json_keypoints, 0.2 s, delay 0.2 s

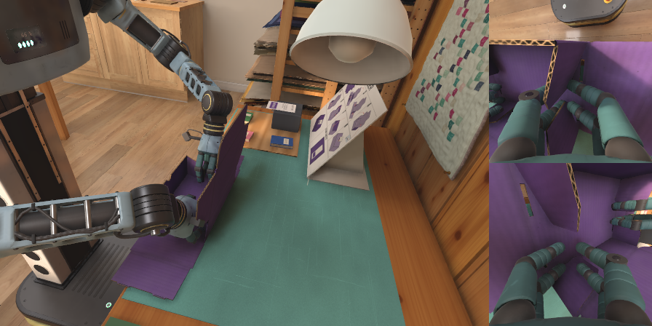R 462 -72 736, 9 63 -77, 11 76 64, 15, tips 19 -15 131, 19 15 131, -19 17 132, -19 -15 131. L 428 104 720, -1 -38 -93, 3 93 -38, 0, tips 18 2 129, 19 -12 132, -19 -12 131, -19 2 129. Base. Camera 642 -495 1246, -14 79 -59, 97 22 7
{"right": {"points": [450.8, -148.0, 828.9, 460.1, -85.4, 725.5, 463.7, -59.1, 747.5], "thumb": [18.5, -15.2, 131.0], "index": [18.6, 15.5, 130.8], "middle": [-18.6, 17.1, 132.0], "ring": [-18.6, -15.3, 131.2]}, "left": {"points": [428.5, 149.3, 831.3, 428.0, 113.6, 716.3, 427.5, 95.0, 723.8], "thumb": [18.4, 1.8, 128.6], "index": [18.6, -12.2, 132.4], "middle": [-18.6, -12.4, 131.4], "ring": [-18.6, 2.2, 128.6]}, "base": [0.0, 0.0, 0.000]}

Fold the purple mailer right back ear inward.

{"right": {"points": [450.0, -225.8, 838.1, 451.6, -162.3, 734.9, 452.3, -135.4, 757.4], "thumb": [18.5, -15.4, 131.1], "index": [18.6, 15.8, 130.9], "middle": [-18.6, 18.4, 131.4], "ring": [-18.6, -15.1, 131.3]}, "left": {"points": [428.4, 148.3, 823.0, 428.0, 113.0, 707.9, 427.5, 94.5, 715.3], "thumb": [18.7, -2.3, 127.2], "index": [18.6, 3.8, 125.9], "middle": [-18.6, 2.5, 125.4], "ring": [-18.6, -5.5, 125.1]}, "base": [0.1, 0.1, 0.000]}
